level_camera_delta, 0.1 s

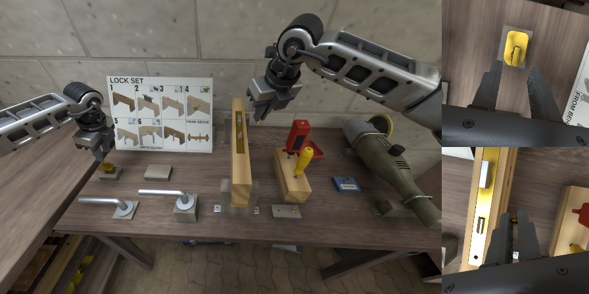R 110 264 400, -12 94 31, 93 0 36, 8. L -389 401 385, -26 97 2, 6 0 100, 30. Base. Head 2 44. Camera 1342, 0 69 72, 100 0 0

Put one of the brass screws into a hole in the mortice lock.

R482498547501496500493 L500500500 B500500500
